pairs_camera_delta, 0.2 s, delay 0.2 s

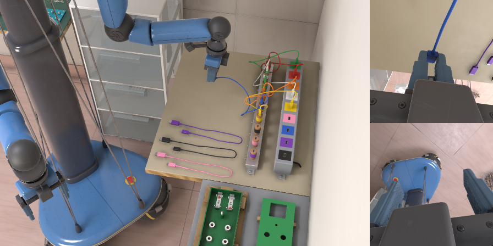R -367 215 1340, 4 63 78, -79 50 -37, 94. L 95 -166 1752, -6 59 80, -26 77 -58, 15. Base. Camera 1387, -3 -63 -78

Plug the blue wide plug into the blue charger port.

R: position x=+0 y=+0 z=+0 | L: position x=+87 y=+14 z=-54 rotation rx=-4.8 ry=+13.2 rz=-11.1 grip=-15
